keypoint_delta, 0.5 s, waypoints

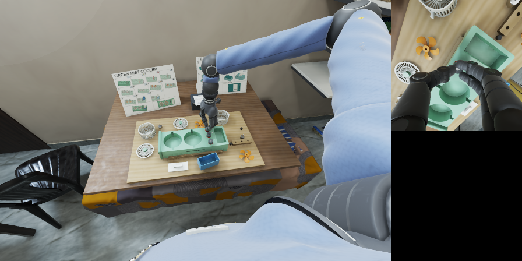R 68 659 598, 1 100 0, 59 0 -80, 2, tips 0 -13 175, 15 7 174, -15 16 178. Base. Head -18 50. Camera 1593, 0 77 64, 100 0 0

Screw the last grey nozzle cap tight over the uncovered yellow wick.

R502504501518500497481500499t500504499i500502501m500493497 B500500500 E499500
